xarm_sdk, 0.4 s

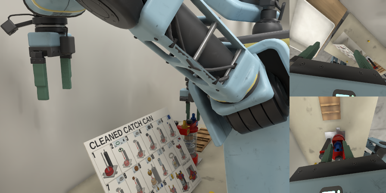R 293 -273 186, 0 0 -100, -99 -16 0, 32. L 402 356 411, 0 0 -100, 40 -92 0, 110. Base. Camera -50 755 515, 48 -85 -21, -87 -49 -2
right.set_servo_cartesian([293.0, -273.0, 186.5, -179.8, 0.0, -80.7])
right.set_gripper_position(245)
left.set_servo_cartesian([401.6, 356.4, 411.0, -180.0, -0.2, 23.3])
left.set_gripper_position(850)
base.move(0.0, 0.0, 0.0)

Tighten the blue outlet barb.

right.set_servo_cartesian([293.7, -273.2, 186.9, -179.8, 0.1, -34.5])
right.set_gripper_position(250)
left.set_servo_cartesian([401.7, 356.3, 411.2, -180.0, -0.2, 23.3])
base.move(-0.1, -0.1, 0.0)
